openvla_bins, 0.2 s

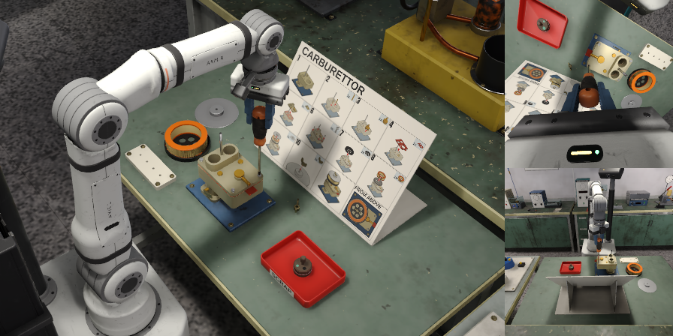R 15 -102 1477, 0 68 73, -93 -26 25, 31. Base. Camera 1292, 0 -68 -73

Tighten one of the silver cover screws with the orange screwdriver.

128 128 128 128 144 145 0 128 128 128
